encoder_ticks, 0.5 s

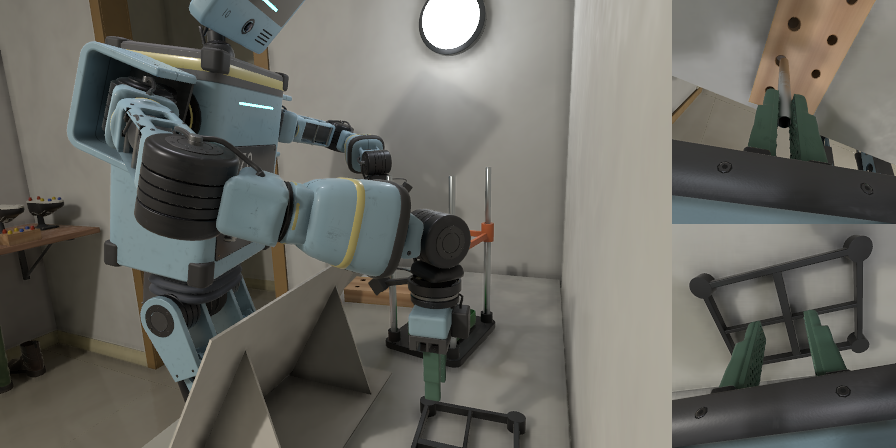R joints 77 47 -86 82 -105 74 -136, 499 -324 838, 0 0 -100, 14 99 0, 36. L joints 84 70 -95 128 -109 76 -119, 325 313 905, 1 0 -100, 2 -100 0, 11. Torso joints 500. Base. Camera 517 -867 1176, -26 95 -19, 97 25 -6
2924,2582,1074,2978,854,2889,504,36,3001,2849,962,3502,804,2911,694,11,500,0,0,2048

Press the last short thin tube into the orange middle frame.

2921,2580,1072,2974,854,2887,502,36,3139,2742,1045,3423,980,3056,691,0,501,0,0,2048
